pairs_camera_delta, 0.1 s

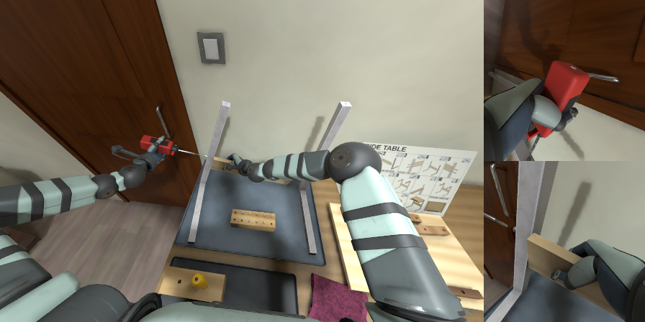R -75 20 717, -73 36 59, 8 -80 59, 10, tips 13 24 104, 18 46 105, 3 48 105, -10 49 102. L -308 -87 643, 40 -85 35, 32 -23 -92, 9, tips 18 -26 100, 18 -51 104, 3 -46 100, -10 -53 101. Base. Head 6 48. Camera 700, 0 -67 -74

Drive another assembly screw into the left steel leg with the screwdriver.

R: position x=+0 y=+1 z=+1 rotation rx=-0.1 ry=+0.1 rz=+1.1 grip=-10 thumb thumb_x=+9 thumb_y=+46 thumb_z=-31 index index_x=-2 index_y=-26 index_z=-16 middle middle_x=+1 middle_y=-13 middle_z=-7 ring ring_x=+0 ring_y=-8 ring_z=-4 | L: position x=+0 y=-1 z=+0 rotation rx=-0.2 ry=+0.0 rz=+0.0 grip=-9 thumb thumb_x=+3 thumb_y=-35 thumb_z=-18 index index_x=-3 index_y=+31 index_z=-15 middle middle_x=+0 middle_y=+2 middle_z=-1 ring ring_x=+1 ring_y=+5 ring_z=-1 | base forward=+0 left=+0 turn_left=+0.0
